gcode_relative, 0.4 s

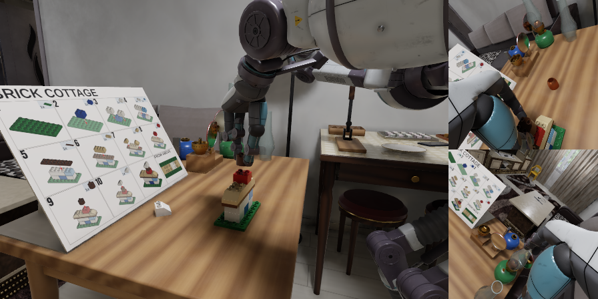R 579 -198 1094, 0 0 -100, 100 0 0, 119, tips 21 -14 152, 30 130 154, 6 130 155. L 678 257 891, 1 -1 -100, -53 85 -1, 13, tips 21 -33 153, 23 -78 155, 9 -55 78. Camera 673 792 1024, 8 -97 -23, -100 -8 1

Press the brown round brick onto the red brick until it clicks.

T1 G91 G1 X0.1 Y0.0 Z0.0
T2 G91 G1 X1.2 Y1.1 Z-11.8 A0.0 B0.0 C0.4 S0.0
